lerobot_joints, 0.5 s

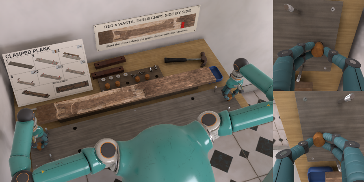R joints 119 130 -93 117 103 -83 -78, 344 -511 40, 0 0 -100, 0 100 0, 18, tips 0 -18 145, 12 17 146, -12 16 146. L joints 139 132 -107 116 -83 91 102, 340 518 39, -1 1 -100, 0 100 1, 17, tips 0 18 145, 12 -16 146, -12 -17 146. Torso joints 327. Base. Camera -539 304 1376, 61 -19 -77, -30 -95 0
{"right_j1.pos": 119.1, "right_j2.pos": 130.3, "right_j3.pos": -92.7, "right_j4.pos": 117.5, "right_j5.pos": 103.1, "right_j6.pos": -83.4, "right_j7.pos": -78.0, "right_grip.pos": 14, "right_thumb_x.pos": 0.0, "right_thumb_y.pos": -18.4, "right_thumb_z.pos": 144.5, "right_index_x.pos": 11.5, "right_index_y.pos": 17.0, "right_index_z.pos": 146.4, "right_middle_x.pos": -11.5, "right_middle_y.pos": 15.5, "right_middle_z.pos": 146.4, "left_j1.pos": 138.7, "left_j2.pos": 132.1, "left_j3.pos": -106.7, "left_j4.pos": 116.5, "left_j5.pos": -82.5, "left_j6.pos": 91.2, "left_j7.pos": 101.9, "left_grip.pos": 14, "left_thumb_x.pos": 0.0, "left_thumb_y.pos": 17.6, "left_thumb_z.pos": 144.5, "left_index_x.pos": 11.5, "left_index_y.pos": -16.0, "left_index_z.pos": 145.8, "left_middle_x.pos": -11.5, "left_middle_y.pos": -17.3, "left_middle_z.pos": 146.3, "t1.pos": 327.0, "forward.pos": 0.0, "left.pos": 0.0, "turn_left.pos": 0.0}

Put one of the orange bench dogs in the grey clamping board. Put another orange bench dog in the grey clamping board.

{"right_j1.pos": 118.1, "right_j2.pos": 130.0, "right_j3.pos": -94.3, "right_j4.pos": 117.8, "right_j5.pos": 102.3, "right_j6.pos": -81.0, "right_j7.pos": -77.9, "right_grip.pos": 2, "right_thumb_x.pos": 0.0, "right_thumb_y.pos": 2.4, "right_thumb_z.pos": 134.7, "right_index_x.pos": 11.5, "right_index_y.pos": -1.0, "right_index_z.pos": 139.4, "right_middle_x.pos": -11.5, "right_middle_y.pos": -0.5, "right_middle_z.pos": 139.5, "left_j1.pos": 140.0, "left_j2.pos": 132.1, "left_j3.pos": -110.0, "left_j4.pos": 116.7, "left_j5.pos": -83.9, "left_j6.pos": 89.5, "left_j7.pos": 102.0, "left_grip.pos": 2, "left_thumb_x.pos": 0.0, "left_thumb_y.pos": -10.7, "left_thumb_z.pos": 128.9, "left_index_x.pos": 11.5, "left_index_y.pos": 5.2, "left_index_z.pos": 136.0, "left_middle_x.pos": -11.5, "left_middle_y.pos": 6.2, "left_middle_z.pos": 135.9, "t1.pos": 327.5, "forward.pos": 0.0, "left.pos": 0.0, "turn_left.pos": 0.0}
